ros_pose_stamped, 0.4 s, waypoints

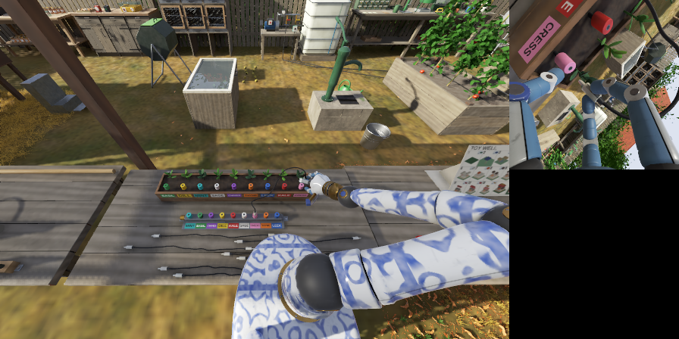R 483 -89 175, 73 32 -60, 54 27 80, 35, tips 0 -52 146, 11 -3 141, -12 -3 142. Base. Head 0 51. Camera 17 151 826, 63 0 -78, 0 -100 0
pose: {position: {x: 0.4830, y: -0.0889, z: 0.1747}, orientation: {x: 0.477, y: 0.757, z: 0.369, w: 0.250}}
gripper: {position: 0.0350}
thumb: {thumb_x: 0.0000, thumb_y: -0.0524, thumb_z: 0.1464}
index: {index_x: 0.0112, index_y: -0.0030, index_z: 0.1413}
middle: {middle_x: -0.0123, middle_y: -0.0025, middle_z: 0.1419}
base: {forward: 0.0000, left: 0.0000, turn_left: 0.000}
head: {pan: -0.005, tilt: 0.893}

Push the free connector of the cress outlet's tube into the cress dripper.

pose: {position: {x: 0.4865, y: -0.0869, z: 0.1602}, orientation: {x: 0.478, y: 0.757, z: 0.368, w: 0.251}}
gripper: {position: 0.0312}
index: {index_x: -0.0086, index_y: -0.0042, index_z: 0.1299}
middle: {middle_x: 0.0080, middle_y: -0.0041, middle_z: 0.1305}
head: {pan: -0.004, tilt: 0.893}
